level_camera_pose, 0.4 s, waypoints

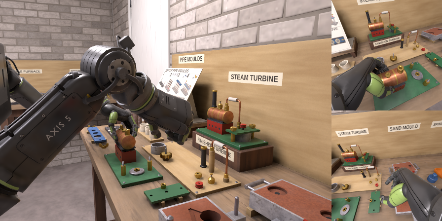R 8 143 507, -5 76 64, 100 1 8, 21, tips 15 21 125, 15 72 125, 6 43 74, -10 40 66, -22 40 59. L -153 253 850, 20 86 -46, -92 1 -38, 43, tips 15 -17 124, 21 -76 125, 4 -75 125, -12 -73 121, -27 -74 109. Camera 1196, 0 18 98, 100 1 0
R502536377495576564600501508021t500500500i500500500m500500500r500500500l500500500 L462563463520586454408501462043t500500500i500500500m500500500r500500500l500500500

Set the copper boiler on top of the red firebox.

Ri500499500m500501500 L462565462520586454408501462029t501460486i499522495m501512497r500505499l500502500
